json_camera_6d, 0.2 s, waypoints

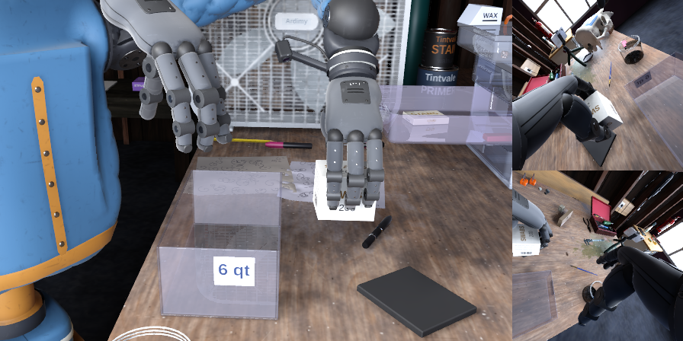R -80 -53 585, -1 93 36, 67 28 -69, 96, tips 17 -13 122, 29 106 124, 6 107 125, -18 107 121. L 104 20 715, -1 93 36, 1 -36 93, 55, tips 16 -10 124, 27 -81 125, 6 -81 125, -16 -81 121. Camera 437, 1 -93 -36
{"right": {"position": [-0.080, -0.053, 0.585], "rotation": [0.745, -0.236, 0.623, 0.667, 0.277, -0.692], "gripper": 0.096, "thumb": [0.017, -0.013, 0.122], "index": [0.029, 0.106, 0.124], "middle": [0.006, 0.107, 0.125], "ring": [-0.018, 0.107, 0.121]}, "left": {"position": [0.104, 0.020, 0.715], "rotation": [-1.000, -0.016, 0.007, 0.012, -0.365, 0.931], "gripper": 0.055, "thumb": [0.016, -0.010, 0.124], "index": [0.027, -0.081, 0.125], "middle": [0.006, -0.081, 0.125], "ring": [-0.016, -0.081, 0.121]}}

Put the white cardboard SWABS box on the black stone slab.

{"right": {"position": [-0.080, -0.053, 0.585], "rotation": [0.745, -0.237, 0.623, 0.667, 0.277, -0.692], "gripper": 0.096, "thumb": [0.017, -0.013, 0.122], "index": [0.029, 0.106, 0.124], "middle": [0.006, 0.107, 0.125], "ring": [-0.018, 0.107, 0.121]}, "left": {"position": [0.150, 0.035, 0.710], "rotation": [-1.000, -0.011, 0.008, 0.011, -0.363, 0.932], "gripper": 0.040, "thumb": [0.017, -0.023, 0.123], "index": [0.026, -0.073, 0.124], "middle": [0.006, -0.076, 0.124], "ring": [-0.016, -0.079, 0.121]}}
